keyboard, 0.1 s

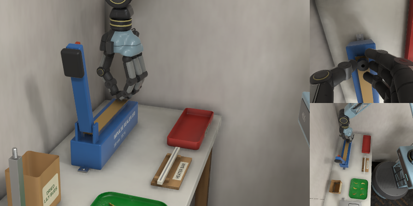R -81 493 1320, 0 100 0, 90 0 -44, 24, tips 0 -21 175, 30 16 176, 0 26 179, -30 16 177. Base. Camera 1428, 1 37 93, 100 -3 0

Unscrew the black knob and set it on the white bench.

> r1 x15
